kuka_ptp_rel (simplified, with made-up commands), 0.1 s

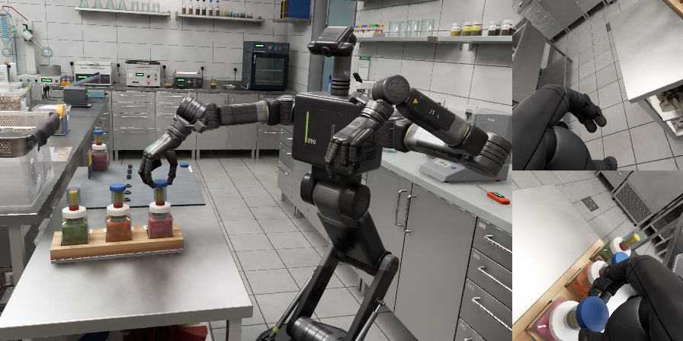R joints 86 21 -73 73 -131 87 -120, 630 -116 202, -3 -1 -100, 97 -22 -2, 35, tips 15 20 124, 24 70 125, 6 71 125, -11 43 56, -22 42 51. L joints 80 79 -48 118 87 -84 24, 404 341 303, 0 0 -100, -97 24 0, 37, tips 15 -21 125, 24 -73 125, 7 -73 125, -10 -40 66, -21 -39 59. Torso joints 336. Base. Camera 1279 967 585, -66 -70 -26, -74 67 5

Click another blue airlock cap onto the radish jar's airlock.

R: PTP_REL {A1 -0.92, A2 -0.26, A3 0.90, A4 -0.16, A5 -0.99, A6 0.13, A7 -0.33}
R: GRIP(20.4)
L: PTP_REL {A1 -0.08, A2 0.06, A3 -0.03, A4 -0.01, A5 -0.01, A6 0.11, A7 -0.05}
L: GRIP(37.3)
